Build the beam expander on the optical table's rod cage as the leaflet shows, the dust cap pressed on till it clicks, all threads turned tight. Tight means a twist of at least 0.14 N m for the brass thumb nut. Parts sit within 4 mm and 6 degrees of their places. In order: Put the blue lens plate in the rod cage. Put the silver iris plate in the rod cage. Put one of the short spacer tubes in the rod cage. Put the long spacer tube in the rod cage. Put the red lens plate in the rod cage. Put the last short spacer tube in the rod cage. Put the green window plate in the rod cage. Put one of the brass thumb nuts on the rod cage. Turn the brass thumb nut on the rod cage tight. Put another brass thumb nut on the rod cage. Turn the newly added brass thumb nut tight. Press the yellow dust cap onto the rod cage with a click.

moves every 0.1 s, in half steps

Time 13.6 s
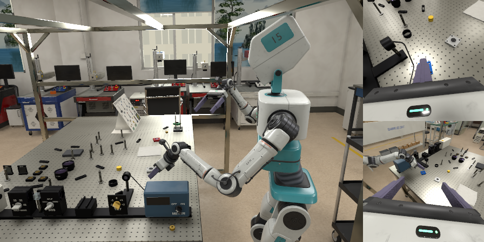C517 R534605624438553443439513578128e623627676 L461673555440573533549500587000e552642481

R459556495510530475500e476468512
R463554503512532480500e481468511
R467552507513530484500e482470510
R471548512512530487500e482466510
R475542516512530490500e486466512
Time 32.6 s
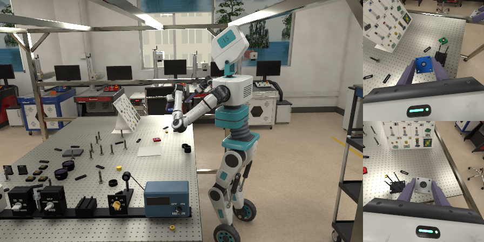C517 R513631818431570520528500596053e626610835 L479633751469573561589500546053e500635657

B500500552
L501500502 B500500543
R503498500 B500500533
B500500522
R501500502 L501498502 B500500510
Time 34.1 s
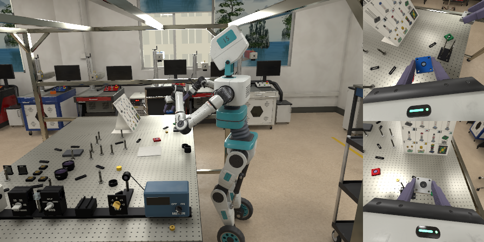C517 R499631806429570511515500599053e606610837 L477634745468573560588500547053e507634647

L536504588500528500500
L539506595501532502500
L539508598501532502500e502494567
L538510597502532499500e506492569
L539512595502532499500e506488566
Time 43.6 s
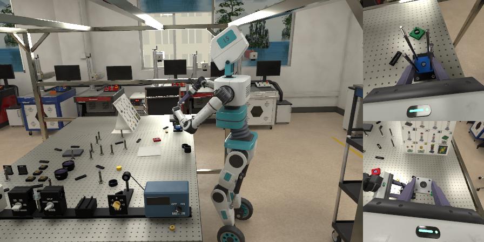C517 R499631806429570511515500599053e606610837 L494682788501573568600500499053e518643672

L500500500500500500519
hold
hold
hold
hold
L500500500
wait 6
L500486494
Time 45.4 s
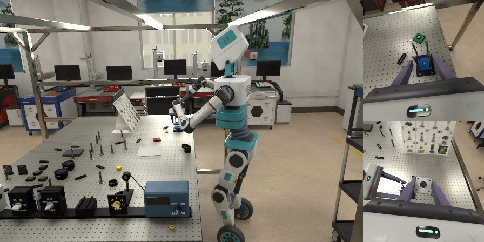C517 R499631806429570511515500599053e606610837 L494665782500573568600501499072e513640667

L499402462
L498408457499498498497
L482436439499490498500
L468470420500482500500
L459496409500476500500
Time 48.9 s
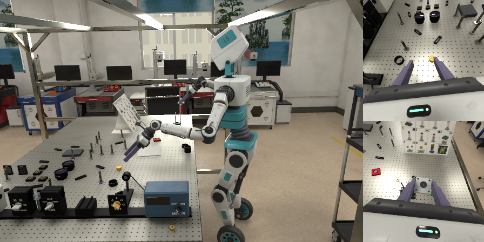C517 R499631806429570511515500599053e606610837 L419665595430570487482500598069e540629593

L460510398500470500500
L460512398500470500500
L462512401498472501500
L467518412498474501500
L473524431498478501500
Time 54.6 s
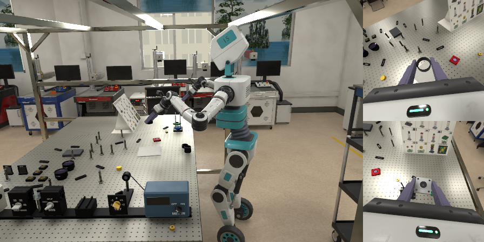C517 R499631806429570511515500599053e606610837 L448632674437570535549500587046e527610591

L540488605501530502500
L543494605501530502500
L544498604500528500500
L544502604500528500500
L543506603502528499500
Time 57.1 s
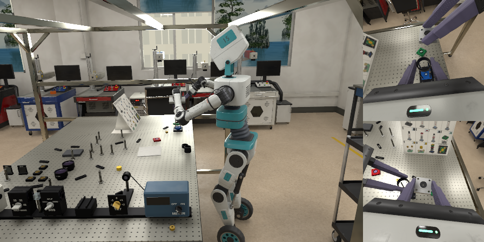C517 R499631806429570511515500599053e606609837 L495644788500570572600500499046e505627672

hold
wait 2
L497506500
L496512498
L497514500
L498512501
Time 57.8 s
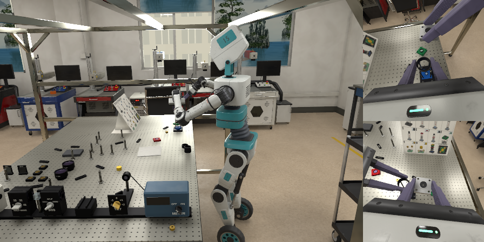C517 R499631806429570511515500599053e606609837 L494647788500570572600500499046e505628671

L500508500
hold
hold
hold
L500510500
L500520500
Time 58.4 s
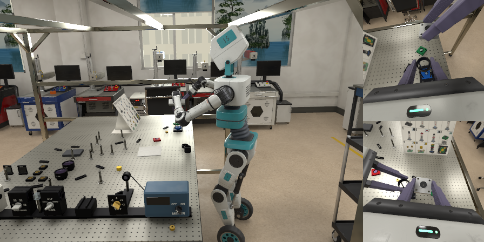C517 R499631806429570511515500599053e606609837 L494649788500570572600500499046e506629671

L500526500
L500524500
L500524500
L500522500
L500512500
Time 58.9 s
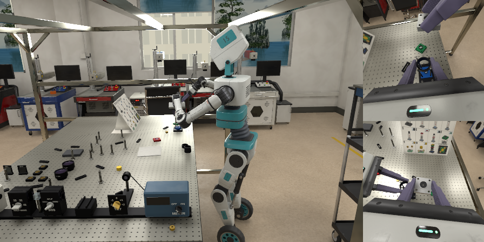C517 R499631806429570511515500599053e606609837 L494655788500570572600500499046e507631670

hold
hold
L500518500
L500538500
L500556500
L500564500
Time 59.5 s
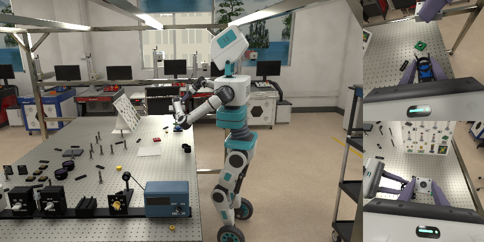C517 R499631806429570511515500599053e606609837 L494663788500570572600500499046e509634669

L500568500
L500564500
L500550500
L500534500
L500518500
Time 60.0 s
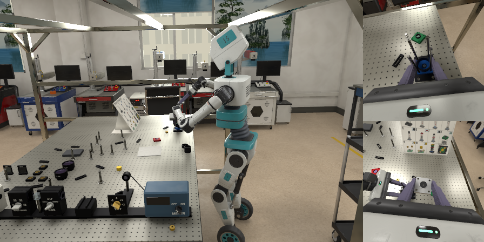C517 R499631806429570511515500599053e606609837 L494678788500570572600500499046e513639668

hold
hold
L500500500500500500518
hold
hold
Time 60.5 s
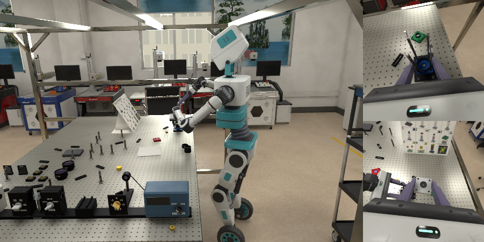C517 R499631806429570511515500599053e606609837 L494679788500569572600500499064e513640668

hold
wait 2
L501484492
L500464484
L499440474
L499422464e479484476
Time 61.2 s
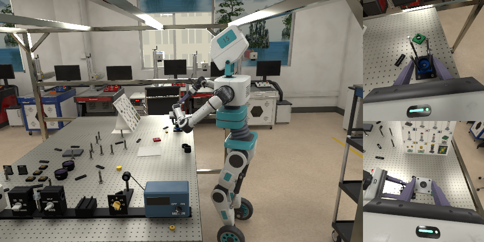C517 R499631806429570511515500599053e606609837 L494671785500569572600501499064e511638664

L500408460e476478475
L499402459e474470475
L494406453500498500500e474468475
R500502497 L489418447499494498500
R494506484500496500500 L476442431497482497500
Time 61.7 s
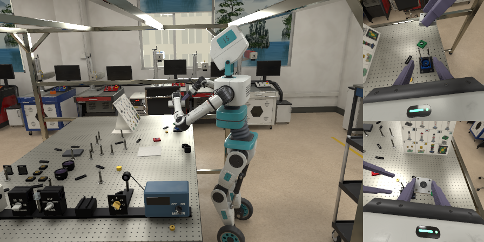C517 R499631805429570511515500599053e606610837 L493646772498569572600500502064e505631656

R486512465500492500500 L459466419497470500500
R476522444500488500500 L452480410497464500500
R470530428500486500500 L450484408497462497500
R471534430501486502500 L450484408497462497500
R477534443501488502500 L451484405496462498500
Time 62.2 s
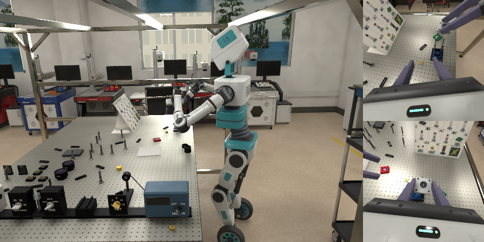C517 R493638790428569503504500600053e596616833 L481639748476571566594499534064e505629638

R487534466500492500500 L451484405496462498500
R495532485 L452484407496462498500
R500520497 L452484407496464498500
L452484407497464500500e512488453
L454486410499464498500
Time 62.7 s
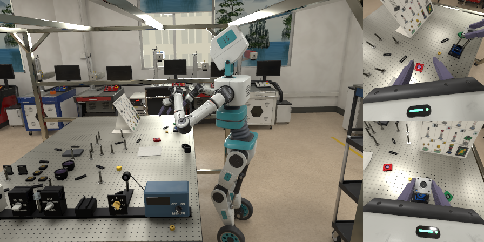C517 R492645786428569501501500600053e595620831 L468634721456573552576500565064e507625623

L460486416497466497500
L468488435496474498500
L479492457497482500500
L489496478
L496500493
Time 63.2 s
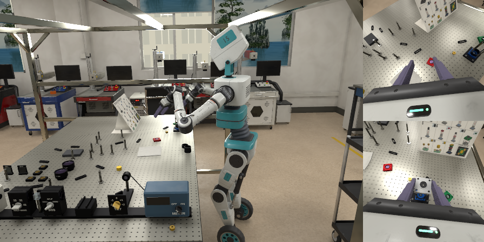C517 R492645786428570501501500600053e595620831 L461631706447574541560500580064e509622616

hold
hold
R500506500
R500512500
R501514502
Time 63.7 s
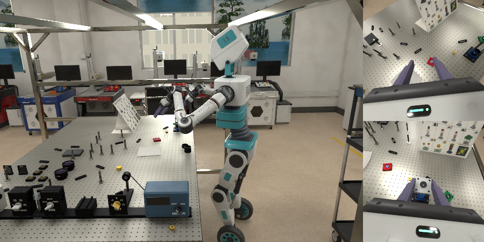C517 R491646786428569501501500600053e596620831 L461632706447574541560500580064e509622616

R501510502
R500506500
hold
hold
hold
R500508500
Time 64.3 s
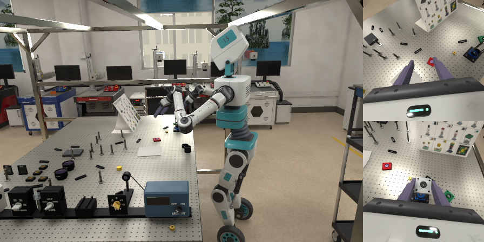C517 R491648786428569501501500600053e596621831 L461631706447574541561500580064e509622616

R499516498
R502514499
R502508499
hold
R501502502
R500504500
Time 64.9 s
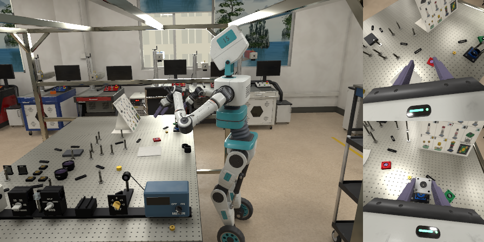C517 R492650786428569501501500600053e597622831 L461631706447574541561500580064e509622616

R498504501
hold
R500506500
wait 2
R501502502
R501498502
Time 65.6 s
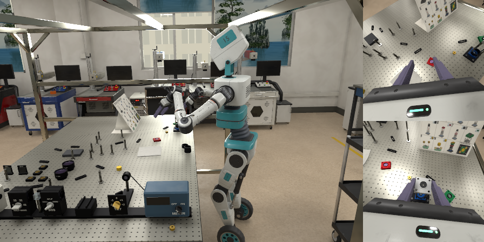C517 R492650786428569501501499600053e597622831 L461632706447574541561500580064e509622616

R501500502
hold
R500500500
R497502500
hold
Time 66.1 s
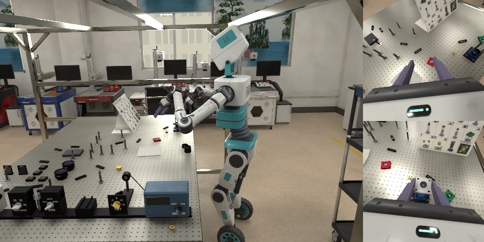C517 R492651786428570501501500600053e597622831 L461631706447574541561500580064e509622616

R499500498
R500498497
hold
R502500499
hold
R503500500
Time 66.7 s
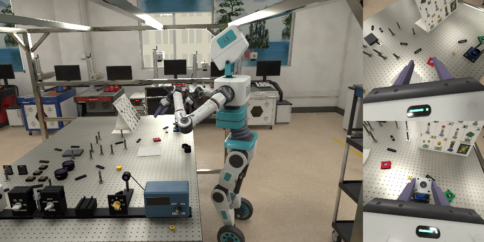C517 R492651786428569501501500600053e597622831 L461631706447574541561500580064e509622616

R501500502
hold
R500502500
hold
hold
hold
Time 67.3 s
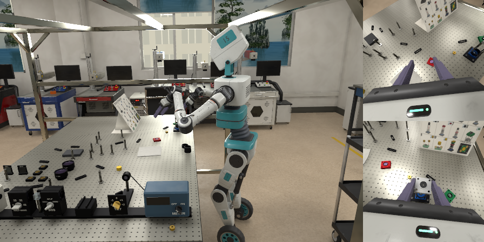C517 R492651786428570501501500600053e597622831 L461632706447574541561500580064e509622616

R500518500
R500538500
R500552500
R500562500e516516494
R502566499e515518493
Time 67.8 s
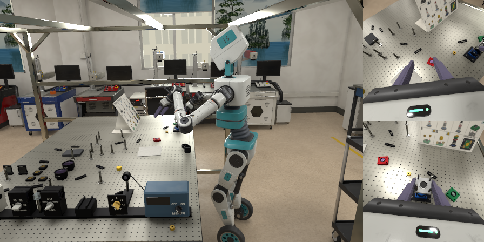C517 R492662786428570501501500600053e600626829 L461631706447574541561500580064e509621616

R502562499e513520491
R502548499
R502532499
R500516500
R500506500
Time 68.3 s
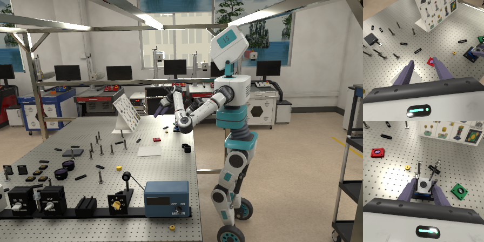C517 R492674786428569501501500600053e603630827 L461631706447574541561500580064e509621616

hold
hold
R502500499500500500519
hold
hold
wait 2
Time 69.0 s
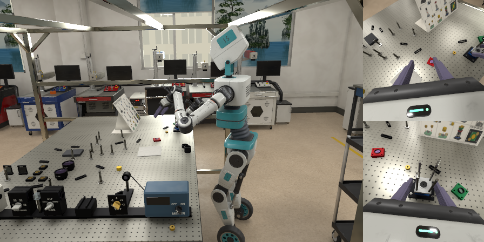C517 R492674786428569501501500600072e603630827 L461632706447574541561500580064e509621616

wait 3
R506486500
R514470501
R524450500
R534434500
R541422499
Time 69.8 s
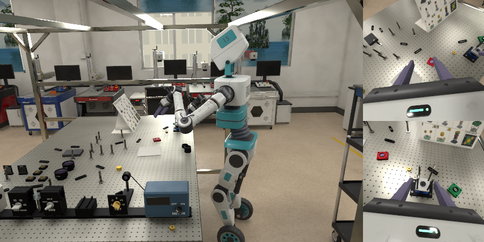C517 R497663786428569501501499600072e605626830 L461632706447574541561500580064e509621616

R541414499499500498497
R539410496e504454523
R526412488500496497500
R496436464502490496500
R465460438500484494500
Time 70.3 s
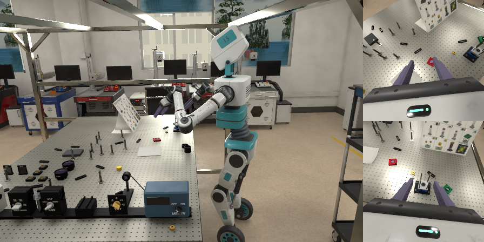C517 R504641782429570498497499600069e602616834 L461631706447574541561500580064e509622616

R449482428499482493500
R451492431501482492500
R464494446500486494500
R474492464500492497500
R487496482500496500500
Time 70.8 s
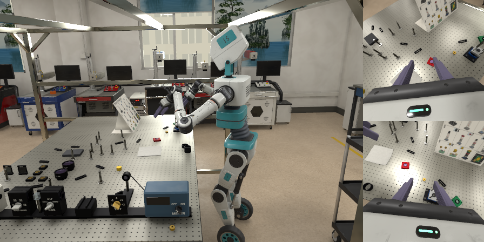C517 R494637766434575489483499599069e581617826 L461632706447574540560500580064e509622616

hold
hold
hold
B500500501
B500500509
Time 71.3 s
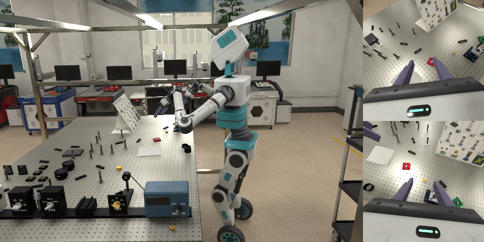C517 R493637765434574489483499598069e581617826 L461631705447574541560500580064e509622616

B500500523
L500500497 B500500539
R499500496 B500500552
L500500497 B500500562
L500500497500498500500 B500500566
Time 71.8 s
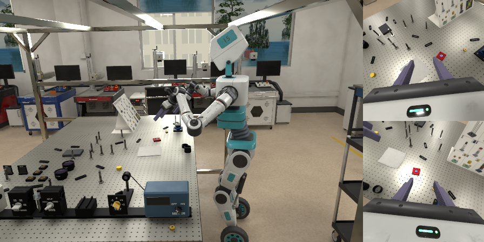C517 R485637746437574478467500594069e561618821 L462631682441574531547500588064e525621602

B500500566
B500500561
B500500551
L500500503 B500500538
B500500523
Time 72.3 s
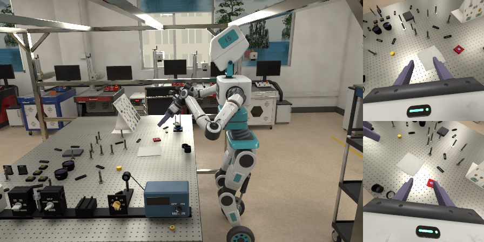C517 R478637720443574465448499585069e537617809 L470631652435574518526500596064e548622587

R500498503 B498500509
L500500503500502500500 B488500500
L500500503 B473500498
R506498500 B459500499
B451500500
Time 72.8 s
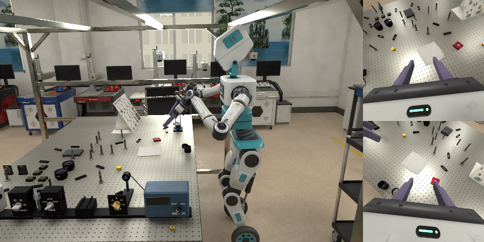C517 R488637718443574465447500585069e547617808 L481632651435574517526500597064e560622586

B451500500
B458500500
B472500500
B489500500
hold
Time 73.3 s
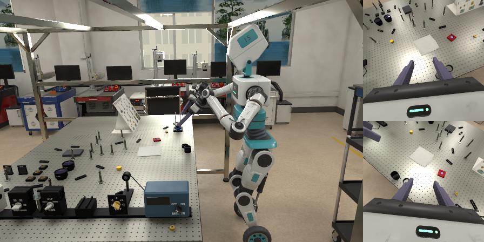C517 R508637718443574465447499585069e566617808 L501631651435574517526500597064e579622586

hold
hold
hold
R500498500
hold
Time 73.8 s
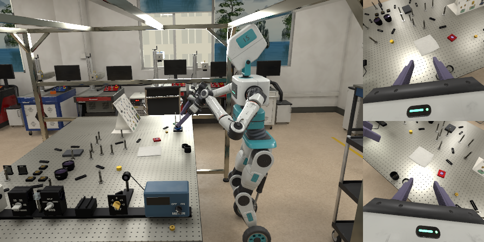C517 R507637718443574465447500585069e565617808 L499632651435574517526500597064e579622586

hold
hold
R501508483500496500500
R503518466500492500500
R503530445502488499500
R506536427502484499500
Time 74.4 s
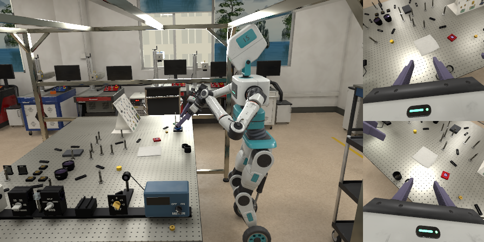C517 R508641711446575462442499581069e563620803 L500632651435574517526500597064e579622586

R505542414502480499500
R507546407502478499500
R507548404499478498500
R507548404499478498500
R507548407500478500500
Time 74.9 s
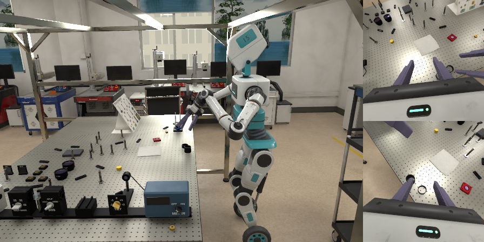C517 R510654685456576452427500568069e558625787 L500632651435574517526500597064e579622586

R509548408500478500500
R508550420500480500500
R505550438500484500500
R501544465500490500500
R500534487
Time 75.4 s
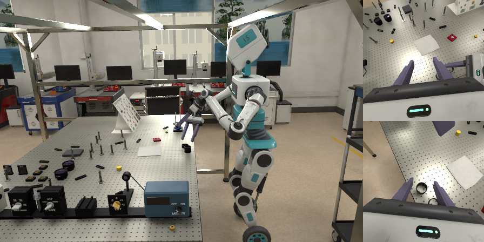C517 R511667666464577447417499555069e556629773 L500632651435574517526500597064e579622586

R502520499
hold
hold
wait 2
R500500500
R500504500
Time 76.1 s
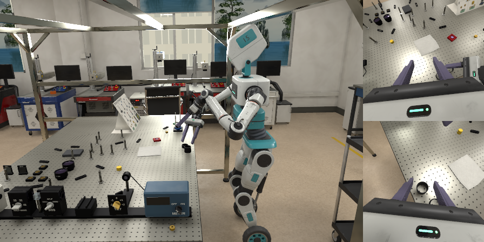C517 R512670666464576446417500555069e557631773 L500632651435574517526500597064e579622586

R500518500
R499532498
R500538500
R502540499
R500538500
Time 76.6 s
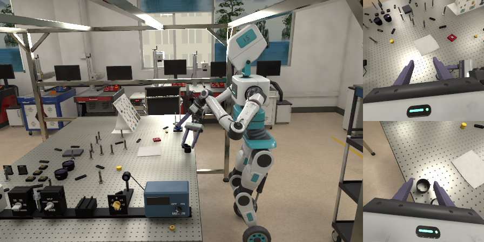C517 R512679666464577446417500555069e559634773 L500632651435574517526500597064e579622586

R500532500
R500518500
hold
hold
R501500502500502500474
hold
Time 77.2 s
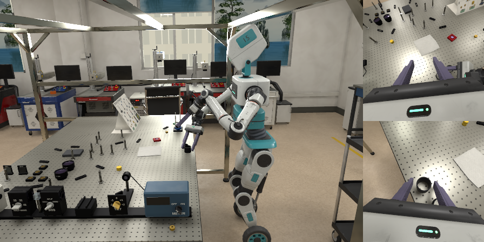C517 R512682666464576447417500556069e561636773 L500632651435574517526500597064e579622586

hold
hold
hold
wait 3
R500482500
R498462501
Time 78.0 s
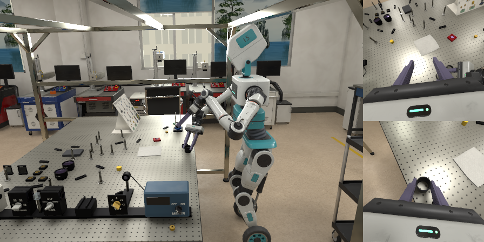C517 R512681666464576447417500556047e561635773 L500632651435574517526500597064e579622586

R496442511
R495428525500504500500
R493428551500512500500
R487434574500520500500
R485438584500522500500
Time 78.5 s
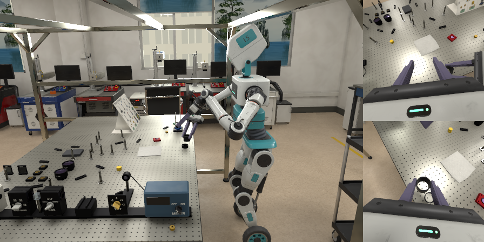C517 R510663677459576450422500563047e558629781 L500632651435574518526500597064e579622586

R485440587502522499500e501470557
R485442587502522499500e503468556
R483442588500522500500
R485442590500522500500
R485442590502522499500
